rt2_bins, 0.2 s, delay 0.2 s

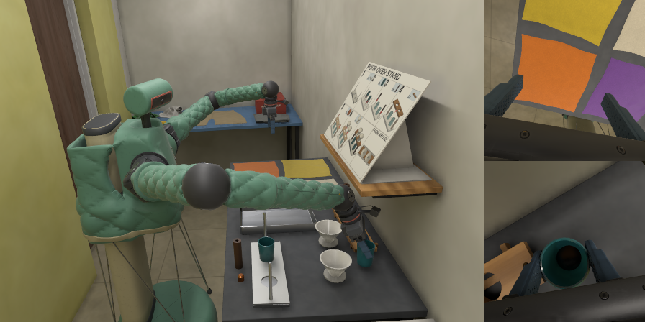R 840 -500 891, 44 -16 -88, -34 -94 0, 56. L 637 352 1075, 0 0 -100, 0 -100 0, 110. Base. Camera 398 -1450 1626, 4 93 -38, 100 -6 -6

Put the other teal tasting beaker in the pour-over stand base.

0 108 137 144 128 128 128 135 128 128 128 128 128 128 0 128 128 128
